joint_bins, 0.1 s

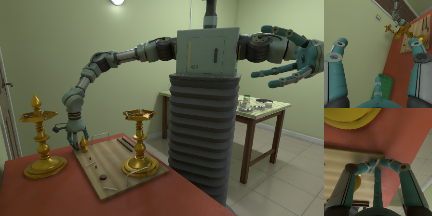R joints 58 74 -98 81 -110 59 -46, 365 -555 27, 0 0 -100, -78 -63 0, 18, tips 0 -15 146, 16 8 147, -17 9 147. L joints 45 83 -48 118 -27 50 147, 410 225 453, 25 -96 -10, -88 -18 -43, 142, tips 0 82 147, 71 -41 147, -71 -41 147. Torso joints 467. Base. Camera 974 185 459, -88 -40 -25, -41 91 1

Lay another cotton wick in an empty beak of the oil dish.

128 128 128 128 128 128 128 0 128 129 129 128 128 128 128 128 128 128 128 128 128 128 128 128 255 128 128 128 128 128 128 128 128 128 128 128 128 128
